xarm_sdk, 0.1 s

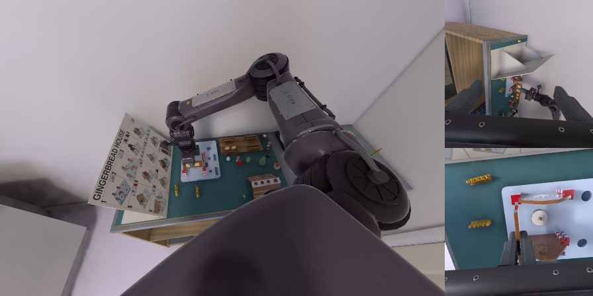R 490 -161 127, 0 0 -100, 86 -51 0, 4. L 262 440 365, 66 -56 -50, 45 -23 86, 110. Base. Head -38 52. Camera 113 -44 716, 48 -38 -79, -61 -79 0
right.set_servo_cartesian([489.8, -160.8, 126.5, -179.9, -0.1, 59.6])
right.set_gripper_position(31)
left.set_servo_cartesian([262.3, 439.8, 364.5, 120.1, 5.8, 53.1])
left.set_gripper_position(850)
base.move(0.0, 0.0, 0.0)
head.move(-37.9, 52.0)

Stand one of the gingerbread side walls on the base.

right.set_servo_cartesian([490.2, -160.8, 121.3, -179.8, -0.2, 59.6])
right.set_gripper_position(0)
left.set_servo_cartesian([262.3, 439.9, 364.5, 120.1, 5.7, 53.1])
